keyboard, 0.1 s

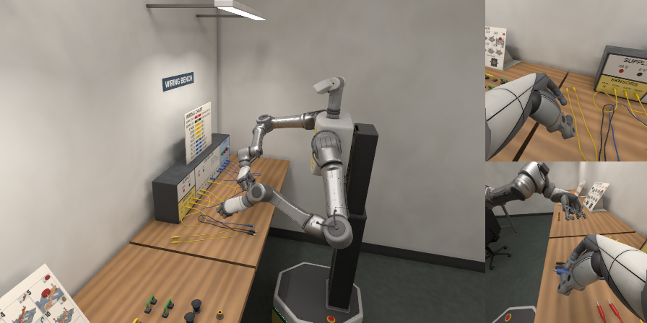R 74 763 1466, 49 81 -31, -57 3 -82, 0, tips 18 38 122, 19 60 123, 7 48 68, -11 46 60. L -56 749 1230, -21 80 57, 94 0 34, 13, tips 16 -31 122, 18 -71 123, 6 -47 80, -11 -43 71. Base. Camera 932, 1 37 93, 100 -2 0

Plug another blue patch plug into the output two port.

R> d6 r16 w18 e4 L> x1
